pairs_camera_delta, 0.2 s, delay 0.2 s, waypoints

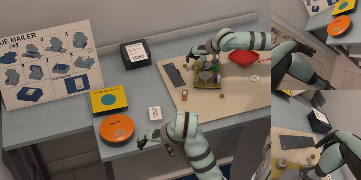R 249 -108 1659, -2 64 76, -84 -43 34, 40, tips 13 3 105, 13 75 106, 5 36 62. L 67 187 1251, 8 70 71, 91 23 -33, 81, tips 13 10 103, 18 -89 104, 3 -89 105. Base. Camera 1222, -8 -70 -71

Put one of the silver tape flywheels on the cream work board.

R: position x=+21 y=+8 z=-6 rotation rx=-0.9 ry=+13.8 rz=+10.3 grip=-1 thumb thumb_x=+0 thumb_y=+0 thumb_z=+0 index index_x=+0 index_y=+0 index_z=+0 middle middle_x=+0 middle_y=+0 middle_z=-1 | L: position x=+0 y=+0 z=+0 rotation rx=+0.1 ry=+0.0 rz=+0.0 | base forward=+0 left=+0 turn_left=+0.0
